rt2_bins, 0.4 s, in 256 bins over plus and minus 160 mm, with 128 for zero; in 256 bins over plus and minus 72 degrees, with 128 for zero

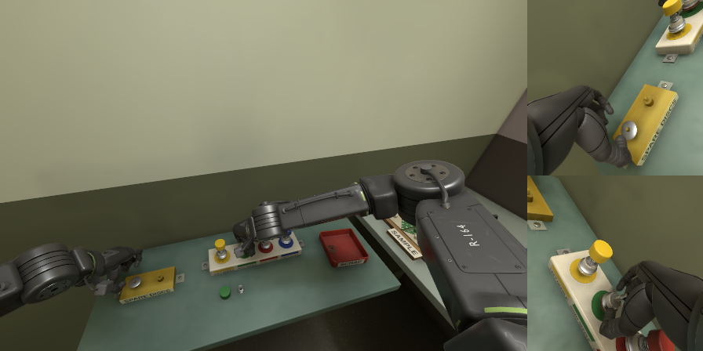R 521 -71 805, 0 0 -100, 92 38 0, 19, tips 13 18 90, 14 61 91, 5 37 62, -8 34 55, -18 33 50. L 504 217 817, 0 0 -100, -92 40 0, 23, tips 13 -14 90, 14 -64 92, 5 -37 62, -8 -34 55, -18 -33 50. Base. Camera 139 -23 1317, 79 -22 -56, -27 -96 0

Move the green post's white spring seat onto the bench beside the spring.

0 128 128 128 128 128 128 218 129 132 128 129 124 128 128 128 128 128 128 128 128 128 128 128 128 128 128 128 128 180 128 128 128 128 128 128 128 128 128 128 128 128 128 128 128 128 128 128
